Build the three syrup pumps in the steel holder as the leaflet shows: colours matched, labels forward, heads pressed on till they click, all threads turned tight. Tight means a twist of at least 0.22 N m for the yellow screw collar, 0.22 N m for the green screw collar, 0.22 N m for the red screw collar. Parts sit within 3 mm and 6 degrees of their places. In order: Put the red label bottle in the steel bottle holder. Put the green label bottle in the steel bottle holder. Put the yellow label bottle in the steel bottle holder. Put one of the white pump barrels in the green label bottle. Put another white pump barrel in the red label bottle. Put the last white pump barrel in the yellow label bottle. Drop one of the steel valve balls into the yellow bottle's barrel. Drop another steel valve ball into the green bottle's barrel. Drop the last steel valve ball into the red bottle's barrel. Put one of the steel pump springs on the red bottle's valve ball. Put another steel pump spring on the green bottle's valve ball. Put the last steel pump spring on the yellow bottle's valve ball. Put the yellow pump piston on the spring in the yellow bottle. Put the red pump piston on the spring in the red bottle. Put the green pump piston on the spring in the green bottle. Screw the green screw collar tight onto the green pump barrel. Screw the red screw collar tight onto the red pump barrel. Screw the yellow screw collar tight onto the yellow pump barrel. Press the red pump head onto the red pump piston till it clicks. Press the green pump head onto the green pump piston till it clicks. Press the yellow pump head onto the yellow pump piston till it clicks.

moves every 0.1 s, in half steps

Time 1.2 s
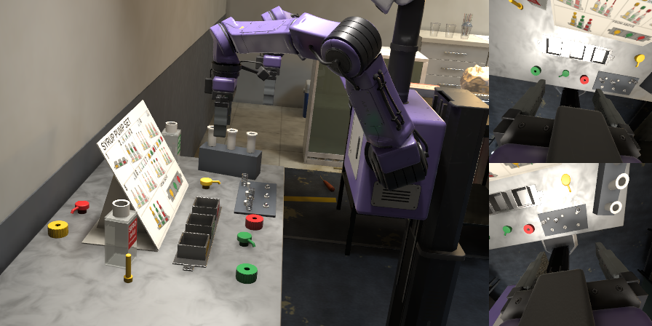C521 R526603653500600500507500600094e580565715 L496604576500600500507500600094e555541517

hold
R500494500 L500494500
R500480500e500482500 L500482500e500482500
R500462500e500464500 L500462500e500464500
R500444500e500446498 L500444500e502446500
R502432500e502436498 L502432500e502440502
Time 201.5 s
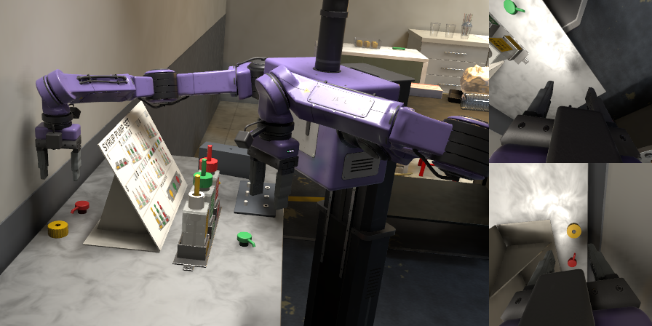C521 R400640569502600499400502501066e450594635 L522616503500600500561500420064e596569464

hold
hold
hold
hold
R500496502 L500496500
R500482502e500484500 L500482500e500484500
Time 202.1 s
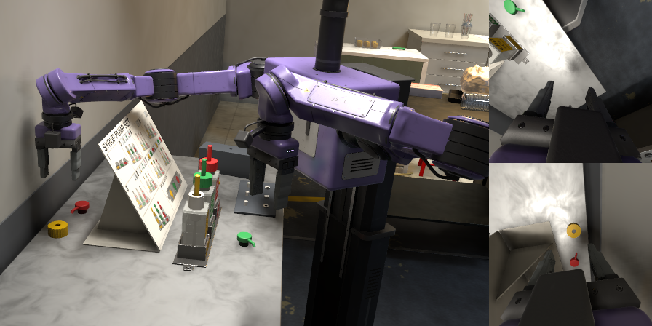C521 R400640569501600499400501505066e450594635 L522616503500600500561500420064e596569464

R500464500e500466500 L500464500e500464500
R500444500e500448498 L500444500e500448500
R502434500e500438498 L502434502e500438500
R502432500e500434498 L502432502e500436500
R500436500e500436500 L500436500e500438500
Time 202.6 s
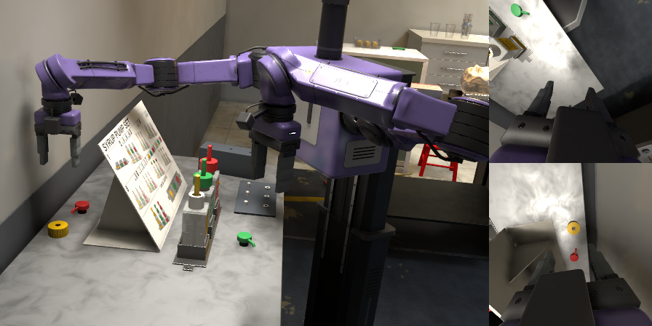C521 R400630569501600499400501505066e450585635 L522606503500600500561500421064e596560464

R500450502e500444500 L500450500e500444500
Le500460500
L500486500
R500496500
hold
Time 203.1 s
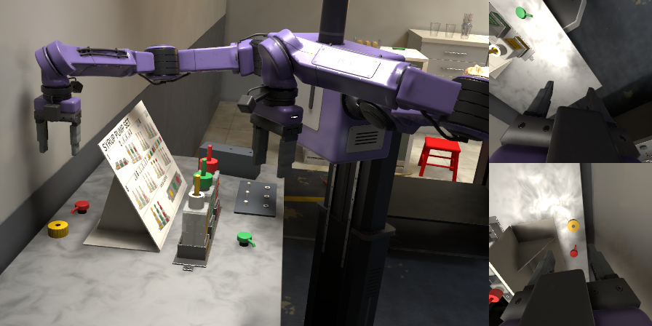C521 R400624569501600499400501505066e450578635 L522600503500600500561500420064e596553464

hold
hold
R500500502 L502500500 B500500502
R498500506500502500500 L504500500 B500500505
R499500510 L506500498500498500500 B500500508
R499500512 L510500495 B500500511
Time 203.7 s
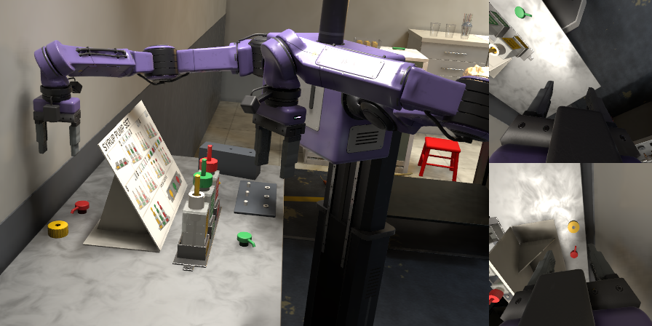C521 R400624567501600499400501504066e450578634 L524600502500600500562500422064e598553465

R497500518500504500500 L512500495500496500500 B500500514
R496500524 L514500495500496500500 B500500516
R495500533500506500500 L514500495500496500500 B500500518
R493498541500506500500 L512500495 B500500520
R492500549500508500500 L510500497500496500500 B500500523
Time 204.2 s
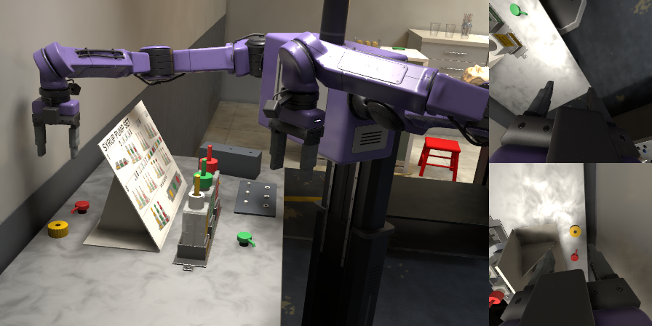C521 R401624563501600499400501501066e447578632 L532600498500600500568500427064e608555467

R492500555500510498500e498506544 L510498497 B500500524
R491500559500510498500 L508498497 B500500524
R489500565500512498500 B500500524
R488500569500512500500 L504500500 B500500525
R486500571500512500500 B500500525
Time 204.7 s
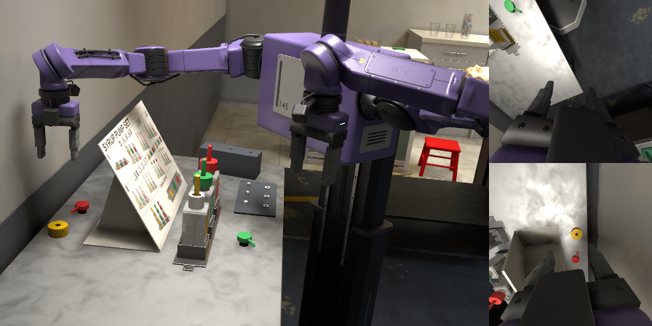C521 R401624560501600499400501500066e444578632 L542599495500600500575500434064e620556471

R486500571502512500500 B500500523
R486500569502512500500e503502556 L498500500 B500500521
R488500569502512500500 L496500500 B501500520
R487500565500512500500 L494500500 B501500519
R487500561500510500500 L492500501500502500500 B500500516
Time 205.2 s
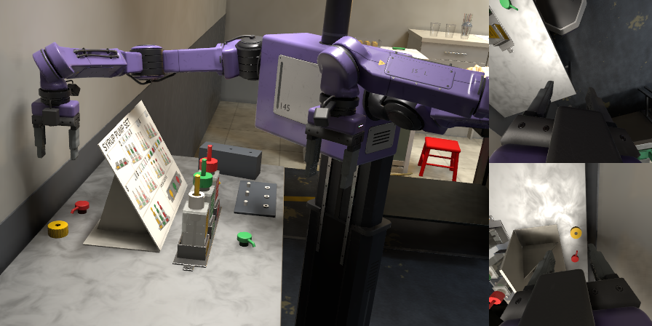C521 R401624561501600499400501501066e441578634 L549600494500600500580500440064e629556476

R488500555500510500500 L492500501 B500500513
R492498553500508500500 L490498503500504500500 B500500510
R492500547500508498500 L488498503 B500500507
R493500537500506498500 L486500503500504500500 B500500504
R494500531 L486500503
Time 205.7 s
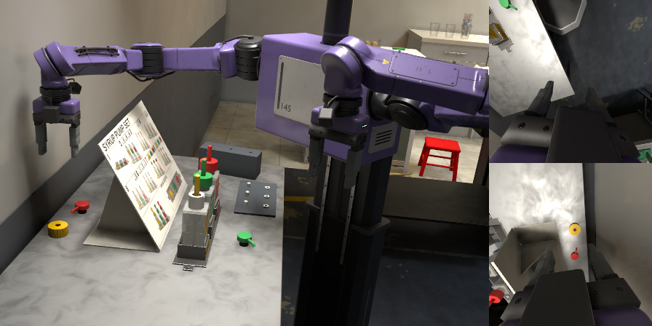C521 R400624566501600499400501503066e440577638 L549599494500600500580500440064e631554477

R496500524500504500500 L486500503500504500500
R497500518
R499500512 L494500502
hold
L498500500
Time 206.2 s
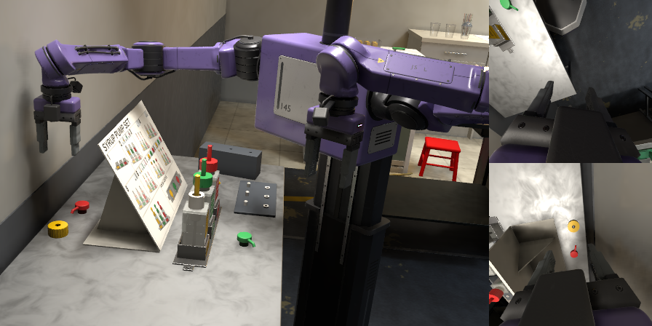C521 R400624569501600499400501504066e441577641 L548599494500600500579500439064e629553476

hold
hold
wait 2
Re498484500
Re498462506
Re496448504
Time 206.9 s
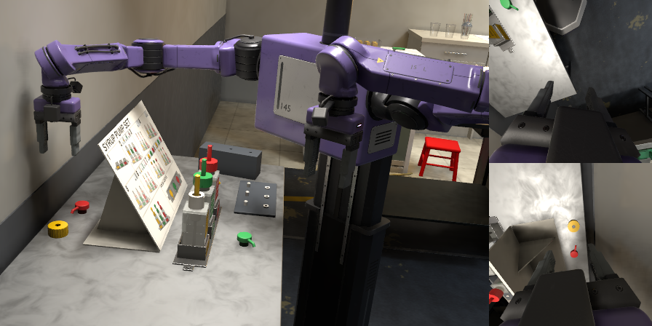C521 R400624569501600499400501504066e441575642 L547599494500600500579500439064e629553476

Re498440504 Le498500500
Re500440500
Re502436498
Re504438496
Re505438494
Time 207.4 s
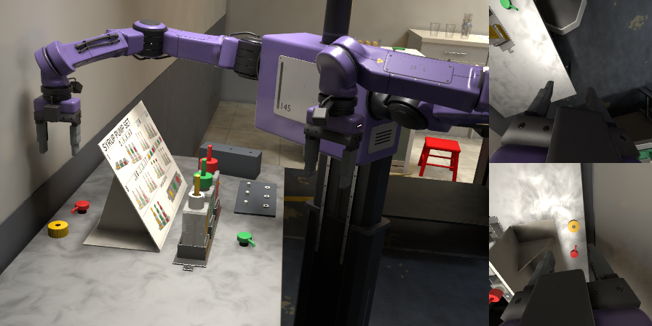C521 R400624568501600499400501504066e441563642 L548600494500600500579500439064e629553476

Re507438491
Re509434485
R500500502e510432481
Re514428475
Re516430471
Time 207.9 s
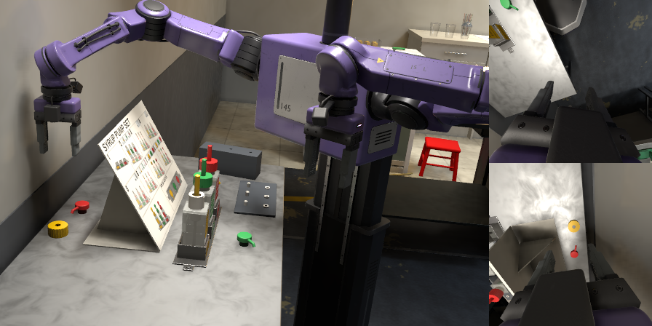C521 R400624568501600499400501504066e442551639 L548599494500600500579500439064e629553476

Re519428464
Re523428458
R498498502e526428452
Re530432445
Re533436439
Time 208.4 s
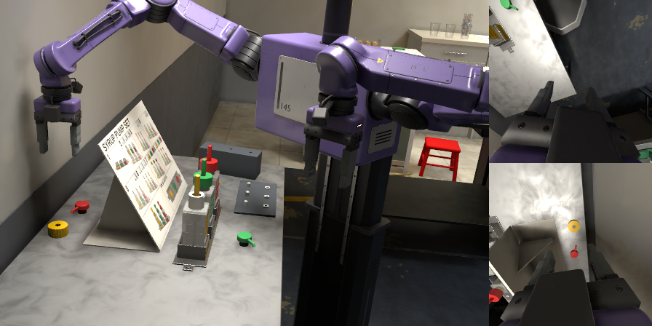C521 R400624568502600499400502504066e446537631 L548599494500600500579500439064e629552476

R498498502e531446443
Re523464460
hold
hold
hold
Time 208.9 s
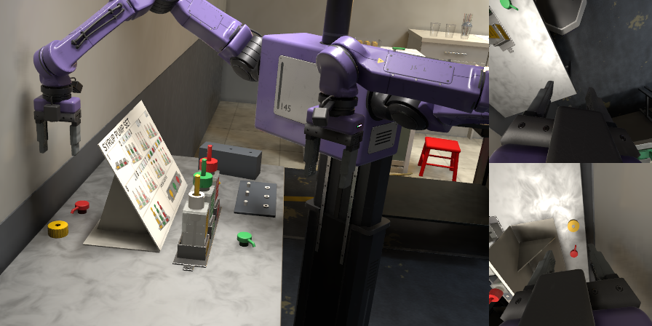C521 R400624569501600499400501504066e451530623 L548599494500600500579500439064e629553476

hold
hold
R498524500502500502500
R496552500
R492596501502502504500
R488628499
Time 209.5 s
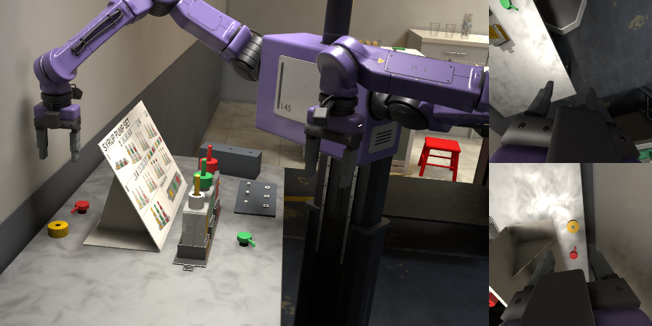C521 R399630569500600500400500505066e449533621 L548599494500600500579500439064e629553476

R488652497
R490656497
R494636498500500500500
R498608500
R500570502
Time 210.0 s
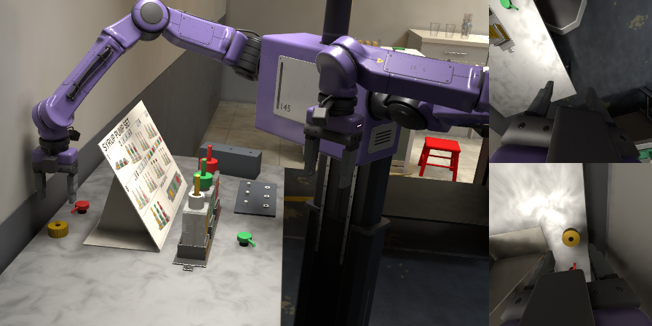C521 R397657568500600501400500505066e444548613 L547599494500600500579500439064e629553476

R500540500
hold
hold
hold
hold
hold
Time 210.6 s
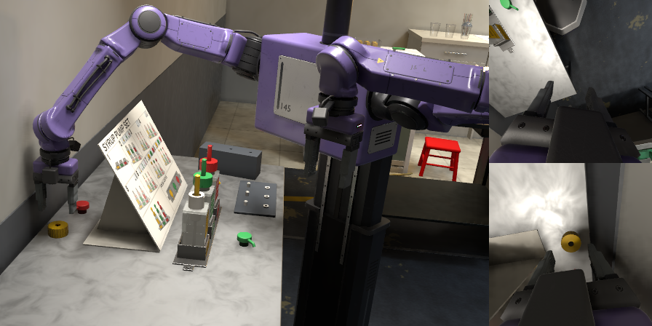C521 R397662568500600500400500505066e443552612 L548599494500600500579500439064e629553476

R498514502
R498530502
R498548500
R496558500
R498558500
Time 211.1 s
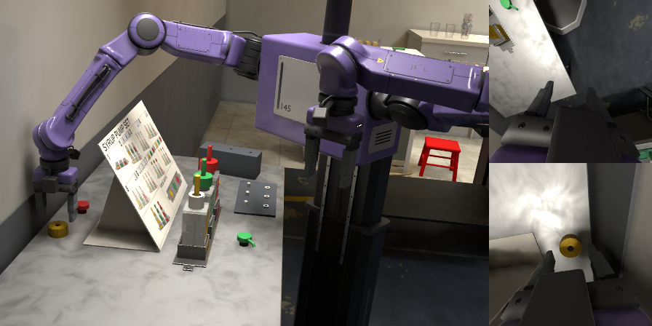C521 R397669568500600501400500505066e443556610 L548599494500600500579500439064e629553476

R498552500
R500542500
R500536500
R500524500
hold
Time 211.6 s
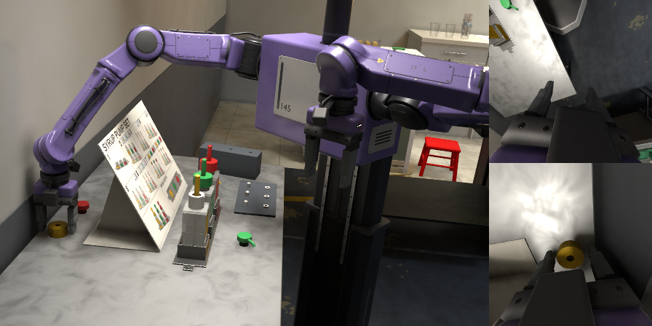C521 R397677568500600501400500505066e442563608 L548599494500600500579500439064e629553476

hold
hold
hold
R500500500500500500460
R500500500500500500460
R500500500500500500460
